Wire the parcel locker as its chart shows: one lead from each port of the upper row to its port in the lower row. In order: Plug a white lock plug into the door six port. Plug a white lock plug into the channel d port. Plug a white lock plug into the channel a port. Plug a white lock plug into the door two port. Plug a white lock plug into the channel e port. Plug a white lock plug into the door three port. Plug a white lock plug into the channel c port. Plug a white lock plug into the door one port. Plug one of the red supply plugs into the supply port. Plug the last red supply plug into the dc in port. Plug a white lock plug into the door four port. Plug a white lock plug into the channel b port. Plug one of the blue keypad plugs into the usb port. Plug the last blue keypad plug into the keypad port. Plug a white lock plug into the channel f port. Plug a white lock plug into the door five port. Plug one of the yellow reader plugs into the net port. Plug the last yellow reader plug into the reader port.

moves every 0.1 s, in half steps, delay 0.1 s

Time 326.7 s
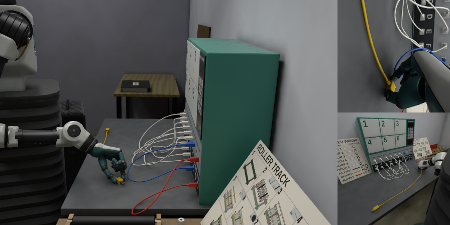C517 R458638511543575450577499564006t515532625i515563627m506544574r490540566l478539560e344590502

Rt500501500i501491499
Rt500504499i501492498m500500499
Rt501509497i502489496m500500497r500500498l501501498
Rt502513496i503486495r500500497
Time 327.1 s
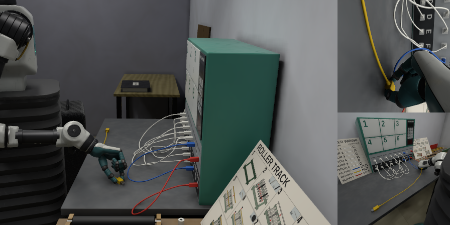C517 R458638511543575450577499564005t515532625i515560627m506544573r490540565l479539559e344590502

Ri502487495m500500497l501500497
Rt501513496i502485495m500500497r500500497l501500497
Rm500500497r500500497
Rm500500497r500500497l500500498
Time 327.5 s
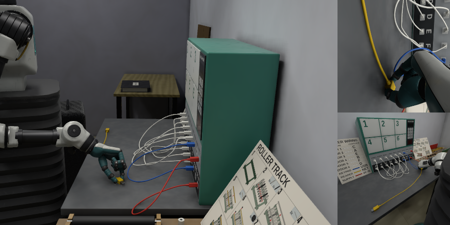C517 R458638511543575450577499564004t515533624i515560626m506544570r490540562l479540556e344590502

Rm500500497r500500497l500500498
R498496501t502515495i503483494m500500497l500500498
R501468502t503519493i504479492m500500497r500501497l500501498
R510434500498498501500t502517494i503482493m500500497l500501498
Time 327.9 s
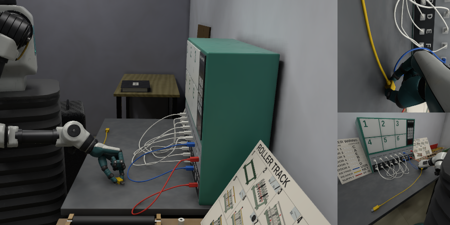C517 R458636511542576450577500564004t515533624i516560626m506544566r491540558l479540553e344589501

R533416494497492502500t501511497i501487496m500500497
R556418490495488503500t501509498i501489497r499501499l500501499
R576424487495482503500t501510497i502488496m500501498l500501499
R584434484496480505500i502489496r499501499
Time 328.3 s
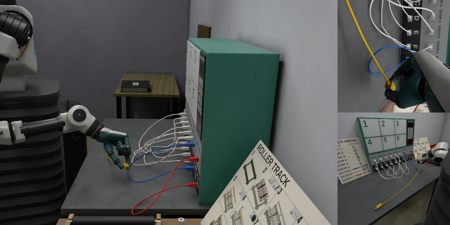C517 R468620509545575452571502570005t515532625i516560626m506545563r490541557l478541552e357588489

R585440483496478505500i502489497r500502499
R587440481497476502500t502511497
R585444483498470501500t502511497
R581450483500466500500i501488496
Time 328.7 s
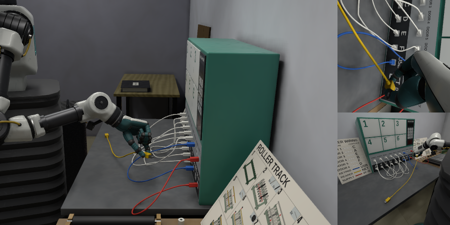C517 R487608505552575459557506582005t515533624i516560627m506545562r490543556l478542551e378577471

R567464485503464501500t502513496i502486495
R553476488504462499500t502515495i502484494
R541488486506462498500t502517495i503483494
R536498482507464500500t502519494i503481493
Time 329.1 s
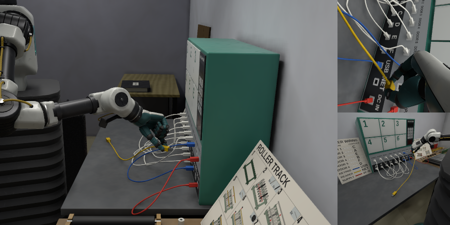C517 R499603502561576476533504594005t515533624i516559626m506545562r490543556l478542551e391561459

R533510477504464499500t502520493i503480492
R533520475504464499500
R534538479503464498500
R535554491503464498500
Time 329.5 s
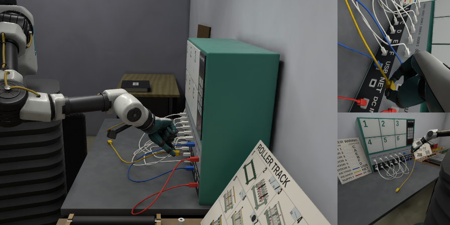C517 R507608497565576493509501600004t515533624i515559626m506545562r490543556l478542551e398558460

R533570516502474499500t502517495i503482494
R531576537t502519494i503481493
R521578537500496500500t503520493i504480492
R509566520
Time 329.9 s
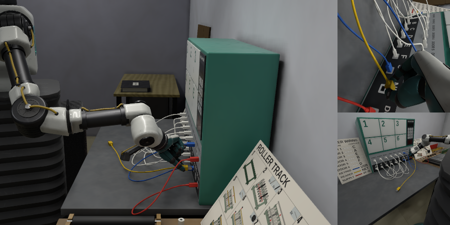C517 R513624502566575502497499600004t515533624i516559626m506545562r490543556l478542551e406572476

R502538506t502520493
Rt502517494i501482493
Rt502511497i499488496
Rt502509498i499490497
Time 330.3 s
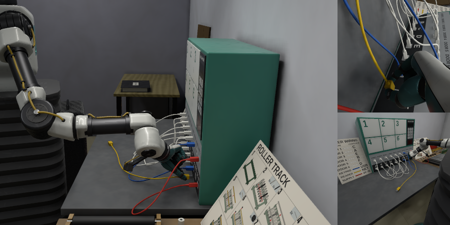C517 R514629502566575502497500600005t515533625i516559626m506545562r490543556l478542551e407574480

Rt502510497
hold
R497496502
R496496501
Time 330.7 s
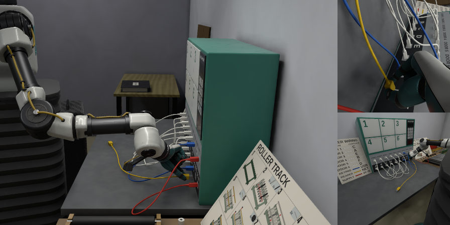C517 R514629502566575502497500600005t516533624i515560626m506545562r490543556l478542551e407574480

hold
hold
hold
R503494501501494502500t501509498i502490497m500500501
R508492502501488502500r500500501
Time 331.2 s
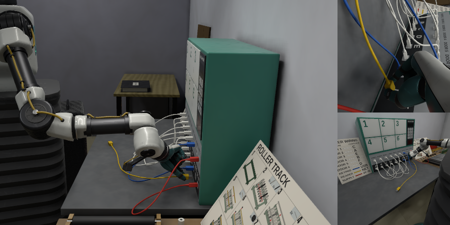C517 R513629502566575503496500600005t516533624i515560626m506545562r490543556l478542551e408574480

R511492502t501508498i502491497m500499502l500500501
R509494503r500499501
R508496502i501492498m500499502r500499501l501499501
R508496502r500499501l501499501
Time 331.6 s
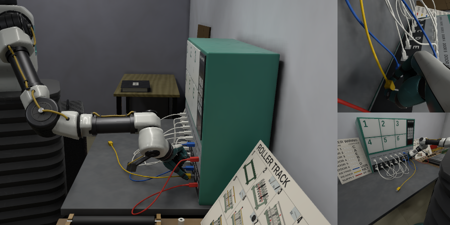C517 R516628502565576506491499600005t516532625i516560626m506544564r490543557l478542552e412573482

R508496502500498500500i500492498r500500501
R507494500498498501500t500507498m500500501r500500501l500500501
Rt500508498i501491497
Rt500509497i502489496m500501500
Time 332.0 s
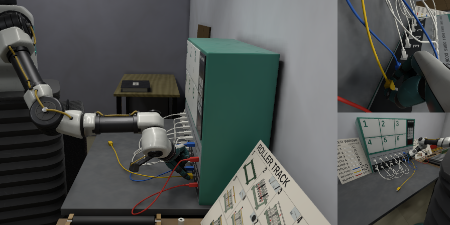C517 R517628502564576507490499600004t516533625i515560627m506544566r490542558l478541553e414573483

Rt500510497i502488496m500501499r500501499l500501499
Rt500511497i502487496m500501498r500501498l500501498
R501496502499498498500t500516495i502483494
R504496502t502526489i505473488l501500500
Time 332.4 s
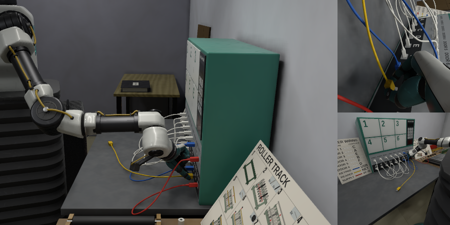C517 R517628502564576507490500600005t516533624i516560626m506545564r490543557l478542552e414573483

R508496502497498499500t503535484i507465482
R510496500497498499500t503535483i507465481
R512496499496496498500i507464481m500500499l500500499
R509496499496496498500r499500499
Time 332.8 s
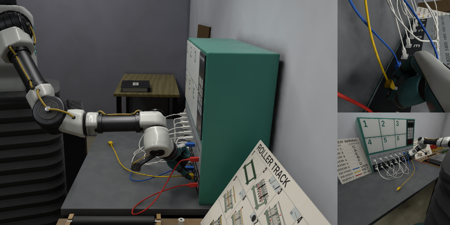C517 R518628502564576507488501599003t517535624i516560626m507545564r490543557l479541552e416572485

R510494500496496498500t502533484
R512494499496496498500
R514494500496498498500
R516496499
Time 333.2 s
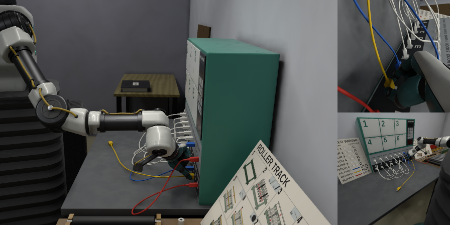C517 R519628502564576508485503599003t518535624i516560626m507545563r490543556l478541551e418572486

R519496499497500499500
R522496500
R522494500
hold
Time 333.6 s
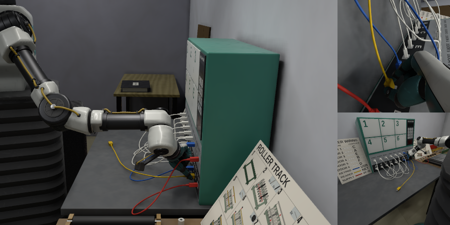C517 R520628502564577507484504599003t518535624i516560626m507545563r489543556l478541551e420571488

hold
R513496498
hold
hold
R506496501506510498500t500529487i506465482
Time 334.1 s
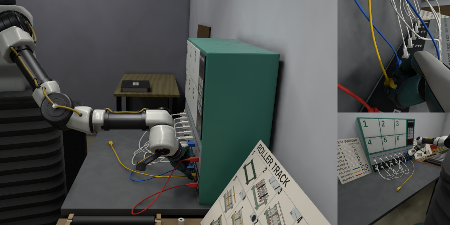C517 R520628502564577507484504599002t519536624i516561626m507545563r489543556l478541551e420571488

R498496504511516498500t499525489i505468485
R495498503509512499500t499523491i505471487
R492496503t500521492i504473489
Rt501520493i504475490
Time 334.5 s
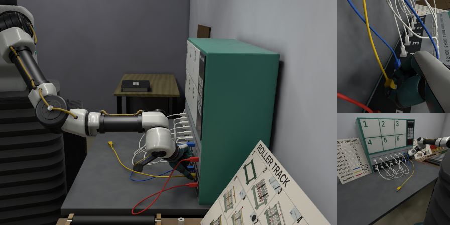C517 R520628502564576507491499600003t516534624i515560626m507545563r489543556l478541551e416572485

Rt501517494i503479492
Rt501515495i502482493
Rt500513496i502485495m500500499
Rt501507498i502491497
Rt500503499i500497499m500501500
Rt500499500i499501500m500500501
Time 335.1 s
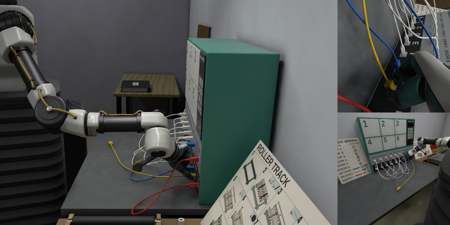C517 R520628502565576507491499600006t516532624i515561627m507546563r489543556l478541551e416573485

Rt500497500i499503500
Rt500495500i499504500
Rt500492500i500508499m500501503r500499502l500500503
Rt499496500i500506499m500499507r500498506l500499503
Ri500503499m500499504r500499504l501498506
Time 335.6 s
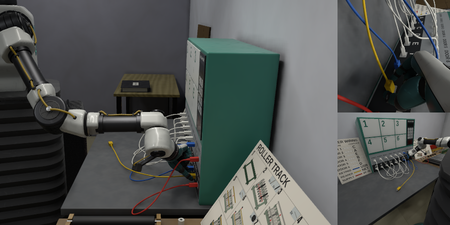C517 R519628502564576507491499600016t516525625i515568626m507545566r490542558l478541553e416573485

Rm500498506l501499504
Ri500499500r501498503l500500503
R494492502i500499500m500500505r501498504l500500502
R476472500
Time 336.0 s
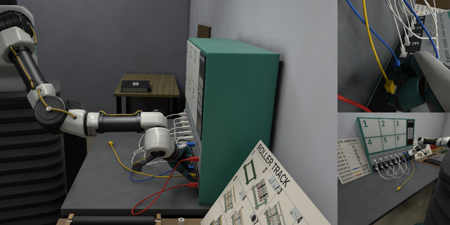C517 R519628502564576507491499600015t515526624i515568625m507543572r490539563l478540557e415573484

R453450499r500500502
R434432499499498498500r499501502l501499502
R426426505499494498500
R424428516500484500500r500501501
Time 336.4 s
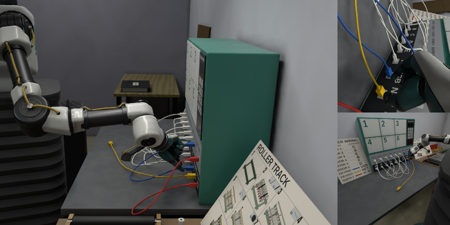C517 R507616502565576507490500599015t515526624i515568625m507544574r490540566l479539560e403566468

R427430528501474502500
R430436536501468502500
R435442540500464500500
R438454540502462499500
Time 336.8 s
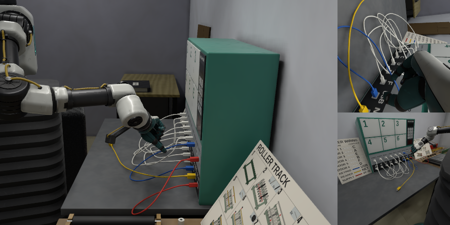C517 R492603509562576520469500595015t515526624i515568625m507544574r490540566l479539560e399546453

R440462539502462499500
R438472538500462500500
R441480538500462500500
R442486540500462500500
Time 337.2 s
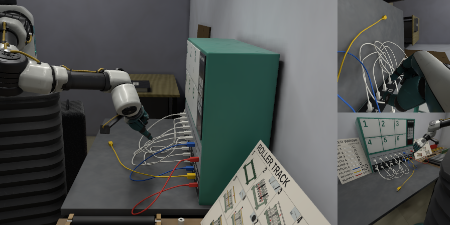C517 R479598518554576536445500584015t515526624i515568625m507544574r490540566l479539560e401534450

R446490537500466500500
R465494524500478500500
R487496509
hold
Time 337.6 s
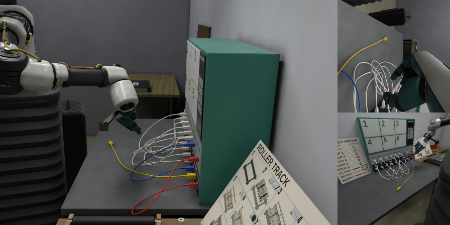C517 R471597523548576544432500573015t515526624i515568625m507544574r490540566l479539560e401534450

hold
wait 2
R499498503
R501500504
hold
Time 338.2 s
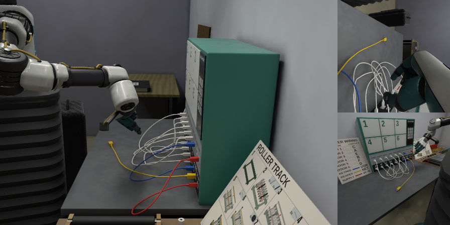C517 R471597523548576544432500573015t515526624i515568625m507544574r490540566l479539560e401535450

hold
hold
B500500504
B500500514
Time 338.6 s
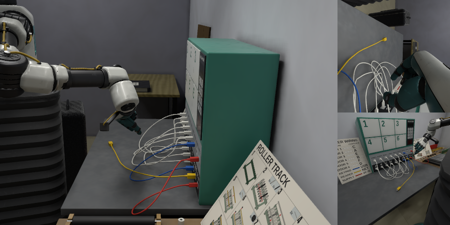C517 R472597523548576545432500573015t515526624i515568625m507544574r490540566l479539560e401536451

B500500528
B500500542
B500500554
B500500565
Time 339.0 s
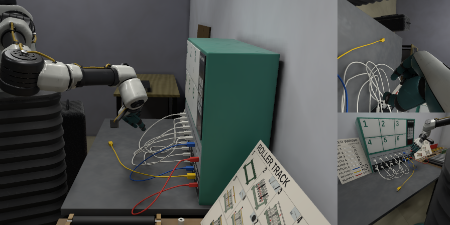C517 R476597537542576550424500565015t515526624i515568625m507544574r490540566l479539560e414535456

B500500571
B500500575
B500500575
B500500572
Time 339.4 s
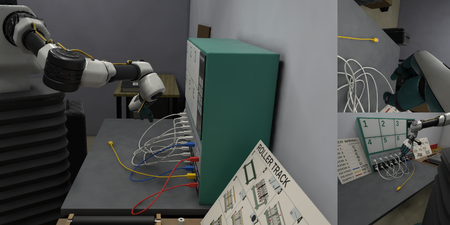C517 R480597563531576557412500548015t515526624i515568625m507544574r490540566l479539560e436536471

B500500566
B500500556
B500500542
B500500529
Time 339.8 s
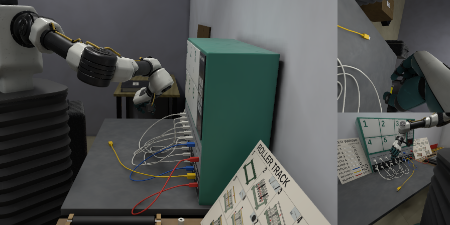C517 R479597584521576562405500532015t515526624i515568625m507544574r490540566l479539560e451536486

B500500514
hold
hold
R468500500500486500500t500501500 B500500500
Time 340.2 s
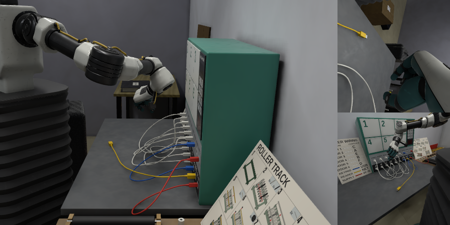C517 R478597587519576562405500530015t515526624i515568625m507544574r490540566l479539560e453535488

R438506499500470500500i500499500
R424512499500462500500
R424520499500462500500
R426534502500462500500
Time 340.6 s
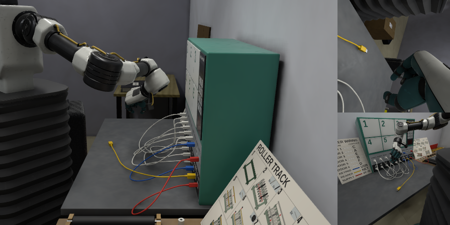C517 R464600587504576565400500506014t515527624i515567625m507544574r490540566l479539560e450543489

R426550505500464500500
R427566507500464500500
R431574506500466500500
R439580506499470498500
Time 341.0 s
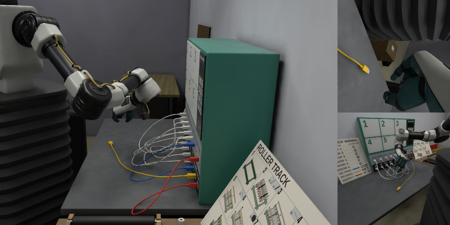C517 R449613587487575565402500481014t515527624i515567625m507544574r490540566l479539560e437569497

R446580506497474499500
R462578504497480499500
R481566504
R492540503
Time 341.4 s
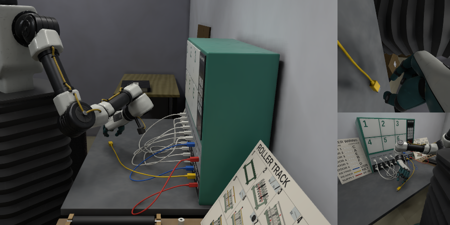C517 R440629588478575562406500467014t515527624i515567625m507544574r490540566l479539560e423585509

R498512501500498500500
hold
hold
R498498501
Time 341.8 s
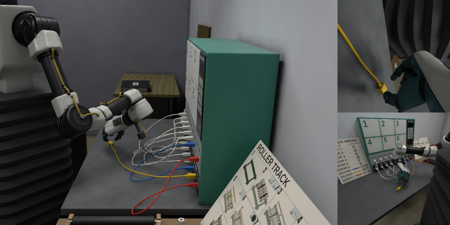C517 R440631588478575562406500466014t515527624i515567625m507544574r490540566l479539560e422586510

hold
R495506511
R491518523499502498500
R490528528
R492530520
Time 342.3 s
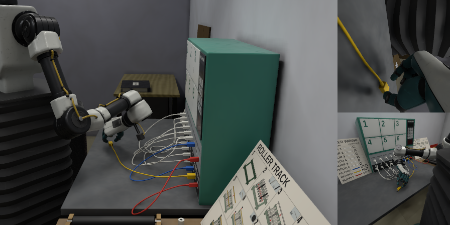C517 R439635591479575562406501467014t515527624i515567625m507544574r490540566l479539560e419589515

R495524511498500501500
hold
hold
R500500500
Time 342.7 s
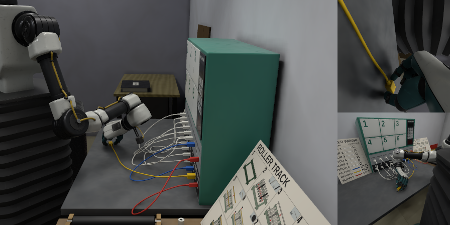C517 R439638592478575562406500467014t514527624i515567625m507544574r490540566l479539560e417591518

hold
Rt501505500i501495500
hold
Rt501505500i501494500
Rt501505500i501493500
Ri501493500
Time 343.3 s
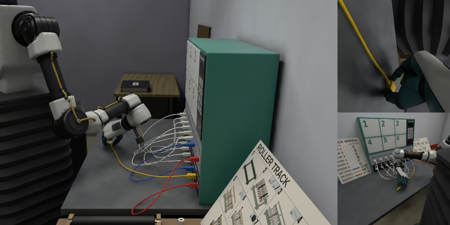C517 R438638592478575562406500467008t515531624i515565626m507544574r490540566l479539560e417591518

Rt500505500i501491499
Rt500501500i501494499
Rt501505498i502490497r500500499l500500499
Rt501509497i502486496m500500497r500500497l500500497
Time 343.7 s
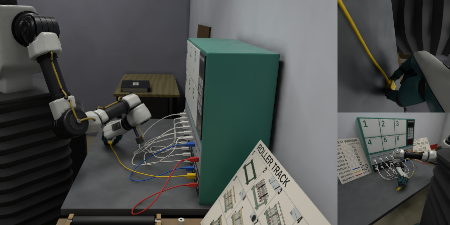C517 R438638592478575562406499467005t515533625i515562627m507544574r490540566l479539560e417591518

Rt502512496i503485495l501500497
Rt501512496m500500497r500500497
Ri502485495m500500497r500500497l501501497
Rm500500497
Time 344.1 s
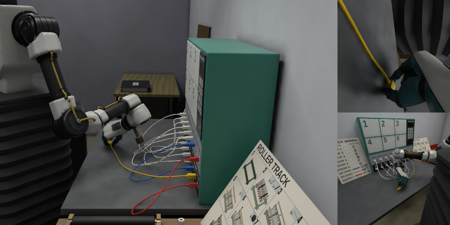C517 R438638592478575562406499467003t515534624i515561626m507544570r490540562l479539556e417591518

Rm500500497r500500497
Rm500500497r500500497l500500498
R504482502t502517495i504480493m500500497l500500498
R504448502t502518494i504478492m500500497r499501497l500500498
R512416504502506499500t502516495i503481494m500500497l500501498
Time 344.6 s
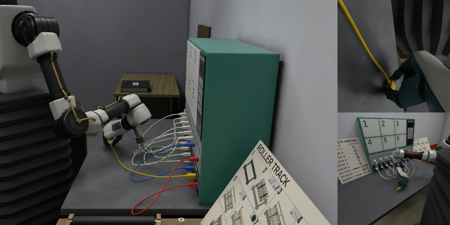C517 R439636592478576562406500467003t515534624i516560626m507544566r491540559l479540553e419590516

R527402503500516500500t502515495i502484494m500500497
R542402505500524500500t502517494i502482493m500501498r500501499l500501499
R553404507500528500500t502519493i503480492l500501499
R562410508501532502500r500502499
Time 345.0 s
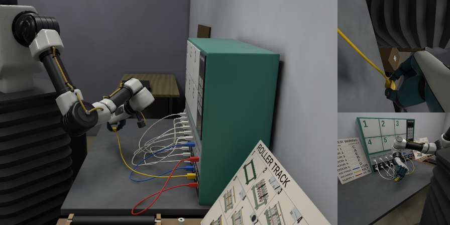C517 R446616593487576564402500479004t515534624i516560626m507545563r490541557l479541551e434577505

R570418510501534502500
R573434510503536501500
R576450511502540499500
R576466511500540500500
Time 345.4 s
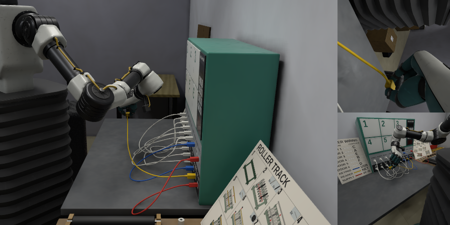C517 R461601595502576565400500504004t515534624i516560626m507545563r490543556l478542551e446560497

R577476513500540500500
R558486511502530499500
R531492506502516499500t502516495i502482494
Rt502514495i502484494
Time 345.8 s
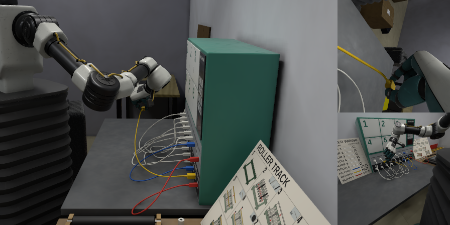C517 R476597596518576563404500528004t515534624i516560626m507545563r490543556l478542551e449555496

Rt502509498i502490497
hold
hold
Rt501511497
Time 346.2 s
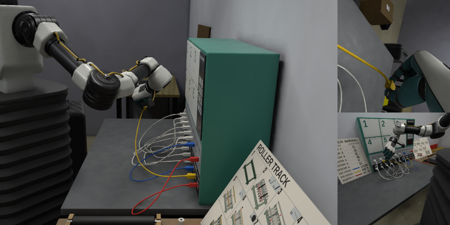C517 R476597596518576563404500528005t516533625i516560626m507545563r490543556l478542551e449555496

B500500493
B500500482
B500500468
B500500457
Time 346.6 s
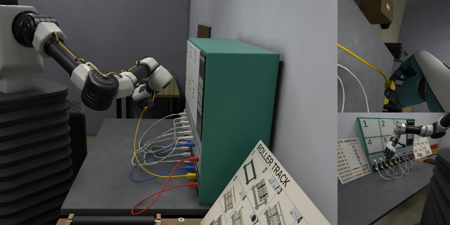C517 R477597592521576562405500532005t516533625i516560626m507545563r490543556l478542551e445555491

B500500446
B500500436
B500500428
B500500425
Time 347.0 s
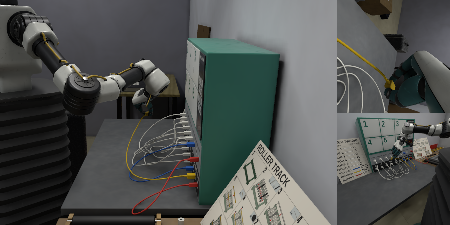C517 R480597571531576558412500547005t516533625i516560626m507545563r490543556l478542551e430555476

B500500423
B500500422
B500500424
B500500430
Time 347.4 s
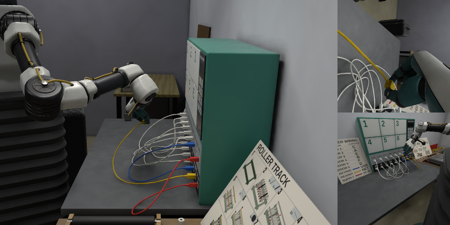C517 R477597543543575550425500566005t516533625i516560626m507545563r490543556l478542551e407555462

B500500438
B500500447
B500500458
B500500471
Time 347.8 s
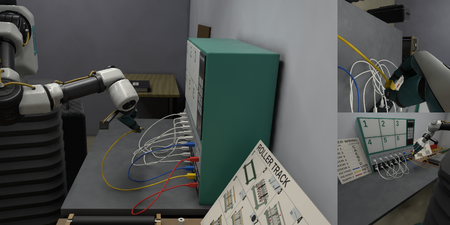C517 R471597523551575541437500578005t516533625i516560626m507545563r490543556l478542551e390555455

B500500484
hold
hold
hold
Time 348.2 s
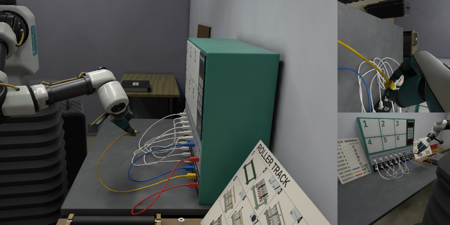C517 R469597518553575539440500580005t516533625i516560626m507545563r490543556l478542551e387555454

B500500500
R506498501500504500500
R530498491500516500500
R556498483500528500500
